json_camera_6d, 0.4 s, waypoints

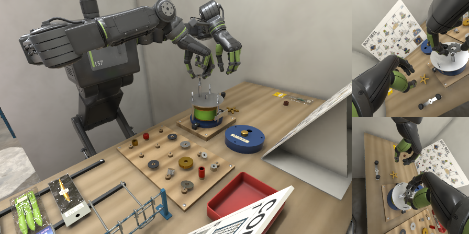R 77 -145 698, 7 87 50, 100 -7 -1, 21, tips 16 30 124, 24 66 125, 6 66 125, -10 43 56, -22 42 51. L 190 -181 771, 7 87 49, -60 -36 72, 20, tips 15 -29 124, 24 -64 125, 6 -64 125, -10 -40 66, -21 -39 60. Base. Camera 408, -7 -87 -49
{"right": {"position": [0.077, -0.145, 0.698], "rotation": [-0.030, -0.495, 0.868, 0.997, -0.073, -0.008], "gripper": 0.021, "thumb": [0.016, 0.030, 0.124], "index": [0.024, 0.066, 0.125], "middle": [0.006, 0.066, 0.125], "ring": [-0.010, 0.043, 0.056], "little": [-0.022, 0.042, 0.051]}, "left": {"position": [0.190, -0.181, 0.771], "rotation": [-0.800, 0.345, -0.491, -0.596, -0.358, 0.719], "gripper": 0.020, "thumb": [0.015, -0.029, 0.124], "index": [0.024, -0.064, 0.125], "middle": [0.006, -0.064, 0.125], "ring": [-0.010, -0.040, 0.066], "little": [-0.021, -0.039, 0.060]}, "base": [0.000, 0.000, 0.000]}

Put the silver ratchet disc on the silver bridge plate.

{"right": {"position": [0.082, -0.122, 0.710], "rotation": [-0.030, -0.495, 0.869, 0.997, -0.073, -0.008], "gripper": 0.007, "thumb": [0.018, 0.046, 0.119], "index": [0.023, 0.058, 0.123], "middle": [0.006, 0.059, 0.122], "ring": [-0.010, 0.044, 0.056], "little": [-0.022, 0.042, 0.051]}, "left": {"position": [0.190, -0.181, 0.771], "rotation": [-0.800, 0.345, -0.491, -0.595, -0.358, 0.719], "gripper": 0.020, "thumb": [0.014, -0.029, 0.124], "index": [0.024, -0.064, 0.125], "middle": [0.006, -0.065, 0.126], "ring": [-0.010, -0.040, 0.065], "little": [-0.021, -0.039, 0.060]}, "base": [0.000, 0.000, 0.000]}
